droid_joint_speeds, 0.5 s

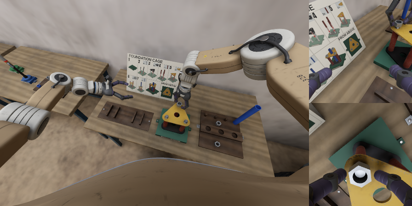R joints 86 9 -127 66 -53 10 -57, 447 -192 179, 0 0 -100, -88 -48 0, 39, tips 0 -28 146, 0 27 146. L joints 49 18 -32 39 -67 6 95, 522 109 252, 25 -83 -50, -96 -28 0, 83, tips 0 50 146, 0 -50 146. Torso joints 730. Base. Head -5 57. Camera 87 -5 774, 54 -5 -84, -9 -100 0

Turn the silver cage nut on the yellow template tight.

[-0.01, 0.00, 0.00, -0.01, 0.01, -0.01, -1.86, 0.75, 0.000, 0.008, 0.000, 0.000, -0.007, 0.000, 0.00, 0.00, -0.01, -0.02, 0.00, 0.01, -0.01, 0.34, 0.000, 0.000, 0.000, 0.000, 0.000, 0.000, 0.002, 0.000, 0.000, 0.000, 0.00, 0.00]
